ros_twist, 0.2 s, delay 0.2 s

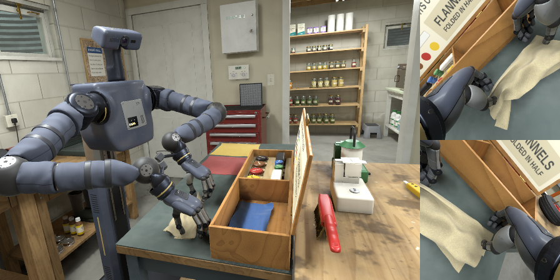R 506 -276 -1, 1 1 -100, 94 34 1, 38, tips 15 20 124, 21 73 125, 4 73 125, -13 74 122, -28 75 109. L 444 -99 8, 1 0 -100, -100 5 -1, 19, tips 14 -30 125, 21 -64 126, 4 -64 126, -13 -65 121, -28 -67 110. Base. Camera 854 -855 432, -41 88 -25, 91 41 -7

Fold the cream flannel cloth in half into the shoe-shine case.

right_twist: {linear: {x: 0.000, y: 0.000, z: 0.000}, angular: {x: 0.00, y: 0.00, z: 0.00}}
right_gripper: {position: 0.038}
right_thumb: {thumb_x: 0.000, thumb_y: 0.000, thumb_z: 0.000}
right_index: {index_x: 0.000, index_y: 0.000, index_z: 0.000}
right_middle: {middle_x: 0.000, middle_y: 0.000, middle_z: 0.000}
right_ring: {ring_x: 0.000, ring_y: 0.000, ring_z: 0.000}
right_little: {little_x: 0.000, little_y: 0.000, little_z: 0.000}
left_twist: {linear: {x: 0.000, y: 0.000, z: 0.000}, angular: {x: 0.00, y: 0.00, z: 0.00}}
left_gripper: {position: 0.007}
left_thumb: {thumb_x: 0.000, thumb_y: 0.000, thumb_z: 0.000}
left_index: {index_x: 0.000, index_y: 0.005, index_z: 0.001}
left_middle: {middle_x: 0.000, middle_y: 0.005, middle_z: 0.001}
left_ring: {ring_x: 0.000, ring_y: 0.000, ring_z: 0.000}
left_little: {little_x: 0.000, little_y: 0.006, little_z: 0.000}
cmd_vel: {linear: {x: 0.000, y: 0.000}, angular: {z: 0.00}}
